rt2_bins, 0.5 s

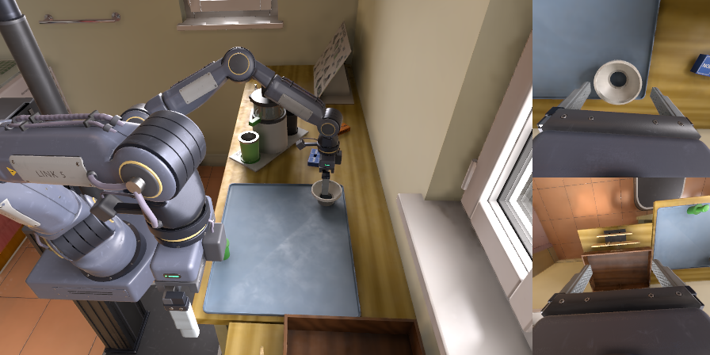R 390 -420 478, 0 0 -100, 0 100 0, 110. L 620 249 96, 0 0 -100, 8 100 0, 110. Base. Camera 519 -694 909, -8 76 -65, 100 7 -5

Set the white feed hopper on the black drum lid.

0 128 128 128 128 128 128 0 130 125 122 128 129 128 0 128 128 128
